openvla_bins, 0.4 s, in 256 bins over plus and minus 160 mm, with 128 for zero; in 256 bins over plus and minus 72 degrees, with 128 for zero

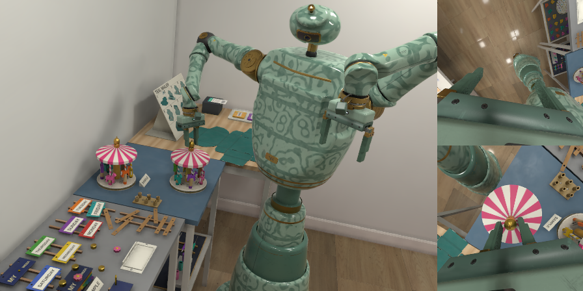R -114 -11 1780, 1 96 29, -80 18 -57, 33. L 328 7 1130, -11 90 42, -65 -38 66, 110. Base. Camera 948, 11 -90 -42

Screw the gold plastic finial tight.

128 129 127 140 125 137 77 128 128 128 128 128 128 255 128 128 128
